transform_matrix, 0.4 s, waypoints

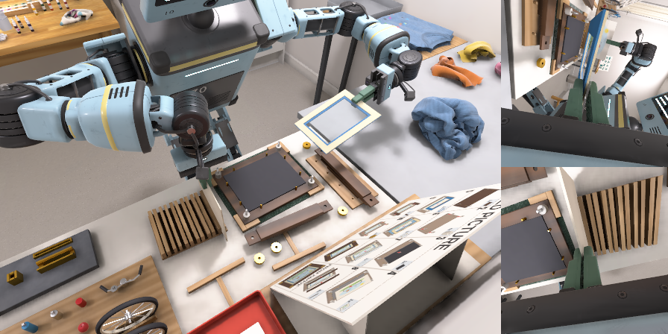R 462 -173 143, 0 1 -100, -7 -100 -1, 1. L 431 349 159, 1 -96 -27, 1 -27 96, 7. Base. Camera 903 -304 706, -57 33 -75, 52 86 -1
right matrix: 0.997 -0.071 -0.003 0.462 -0.071 -0.997 0.015 -0.173 -0.004 -0.014 -1.000 0.143; gripper: 0.001
left matrix: 1.000 0.008 0.006 0.431 0.008 -0.271 -0.962 0.349 -0.006 0.962 -0.271 0.159; gripper: 0.007
base: 0.000 0.000 0.000

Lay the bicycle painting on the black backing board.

right matrix: 0.997 -0.071 -0.003 0.461 -0.071 -0.997 0.009 -0.169 -0.004 -0.008 -1.000 0.189; gripper: 0.000
left matrix: 1.000 0.008 0.008 0.430 0.010 -0.271 -0.962 0.349 -0.005 0.962 -0.272 0.159
